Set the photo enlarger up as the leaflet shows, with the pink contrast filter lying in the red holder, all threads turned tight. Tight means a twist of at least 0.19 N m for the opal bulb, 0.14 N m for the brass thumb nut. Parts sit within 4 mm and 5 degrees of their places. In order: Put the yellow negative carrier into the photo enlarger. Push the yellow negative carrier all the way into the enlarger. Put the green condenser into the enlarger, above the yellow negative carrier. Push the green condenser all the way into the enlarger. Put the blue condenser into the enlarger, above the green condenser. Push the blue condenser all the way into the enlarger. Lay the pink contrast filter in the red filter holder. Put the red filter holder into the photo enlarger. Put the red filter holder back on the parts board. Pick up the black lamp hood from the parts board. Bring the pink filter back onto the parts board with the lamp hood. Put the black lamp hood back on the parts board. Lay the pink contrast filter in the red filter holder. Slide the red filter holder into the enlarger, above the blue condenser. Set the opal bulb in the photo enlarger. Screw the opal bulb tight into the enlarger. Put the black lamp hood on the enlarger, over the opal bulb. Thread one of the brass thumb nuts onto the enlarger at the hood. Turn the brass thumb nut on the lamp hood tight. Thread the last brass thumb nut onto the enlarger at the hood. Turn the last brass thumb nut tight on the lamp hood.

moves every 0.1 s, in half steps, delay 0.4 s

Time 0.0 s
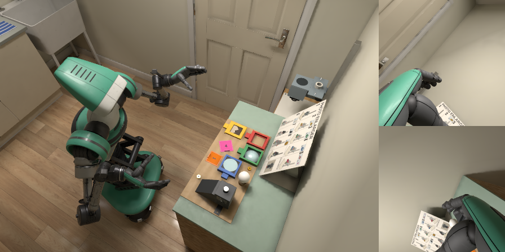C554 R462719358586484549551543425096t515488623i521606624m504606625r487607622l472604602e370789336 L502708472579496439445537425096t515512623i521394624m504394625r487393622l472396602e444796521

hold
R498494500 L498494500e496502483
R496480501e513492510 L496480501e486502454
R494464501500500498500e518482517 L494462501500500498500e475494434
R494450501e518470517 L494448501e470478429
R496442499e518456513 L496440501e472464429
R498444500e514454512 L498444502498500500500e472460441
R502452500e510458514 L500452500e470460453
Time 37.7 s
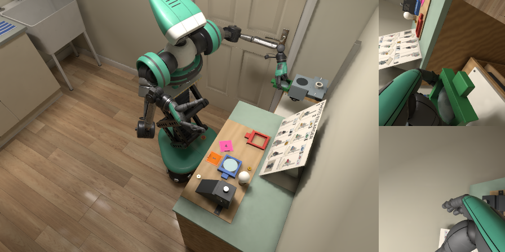C554 R505688400599484494501543410096t515488623i521606624m504606625r487607622l472604602e431765439 L646799553545585474549500587092t514507625i524399625m507401626r490457556l478459551e565746618

L513496492
hold
hold
L500498500
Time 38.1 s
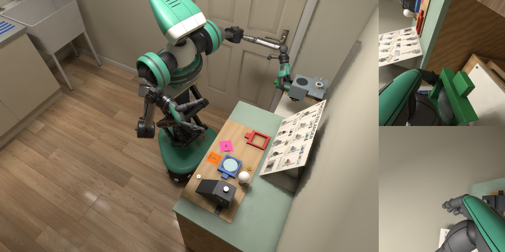C554 R505688400599484494501543410096t515488623i521606624m504606625r487607622l472604602e431765439 L651799550546585474549500587092t514507625i524399625m507401626r490457556l478459551e568745615

L500498500
hold
Lt500472503i500513503m499515500
L500498500500502500500t500491502i500505501m500505500
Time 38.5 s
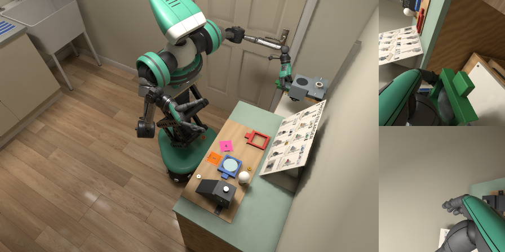C554 R505688400599484494501543410096t515488623i521606624m504606625r487607622l472604602e431765439 L652799550546585474549500587092t514507625i524399625m507401626r490457556l478459551e569745614

Lt500501500i500500501m500499500
L500498500500500500500i500499500
L498496502t501500500i500499500m500498500
L498488502t500501500i499500500m500497500
L499478504t500501499i499498499m500496500
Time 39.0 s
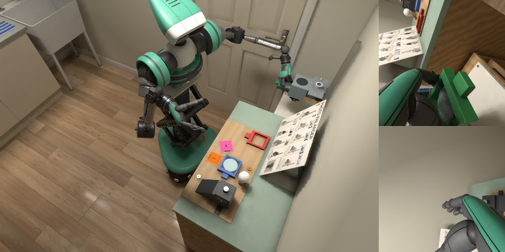C554 R505688400599484494502543410096t515488623i521606624m504606625r487607622l472604602e431765439 L652799550546585474549500587094t514508624i525398625m507401626r490457556l478459551e569745614

L492472517
L479472535t501501500m500498500r500502503l500501503
L463486561m500498500r500503504
L452502582500502502500r500502507l501502506
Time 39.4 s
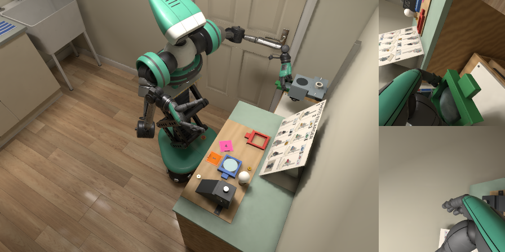C554 R505688400599484494502543410096t515488623i521606624m504606625r487607622l472604602e431765439 L651796550546585474549500587096t514511623i524397625m507397626r490457556l478459551e569744615

L448514594l500501504
L451518590t500501500r500500504l500500502
L462532565502500500500l500500502e454516522
L478544537r500500502
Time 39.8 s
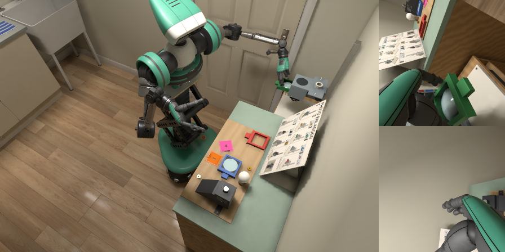C554 R505688400599484494502543410096t515488623i521606624m504606625r487607622l472604602e431765439 L645793561545585474549500587096t515511623i523398626m507394626r490460560l478460554e561744622

L501544510r500500502
L519532493l501500502
L535514481
L544502474
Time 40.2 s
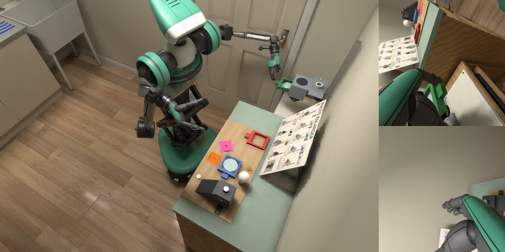C554 R505688400599484494502543410096t515488623i521606624m504606625r487607622l472604602e431765439 L638798575545585474550500587096t515512623i523398626m507394626r490460564l478460557e552748626

L550494473500500500500m497501500
L553494471
L548494473m497501500
L544494476
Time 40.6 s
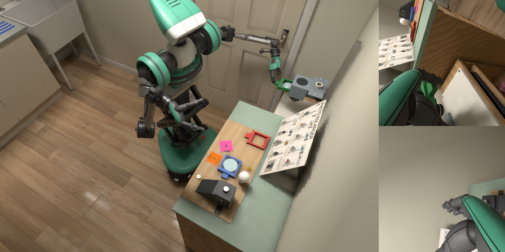C554 R505688400599484494502543410096t515488623i521606624m504606625r487607622l472604602e431765439 L643803573545586474550500586096t515512623i523398626m510393625r490460566l479461559e557748623

L533496482
L524496487e523492481
L513498492e512494490
L504496499
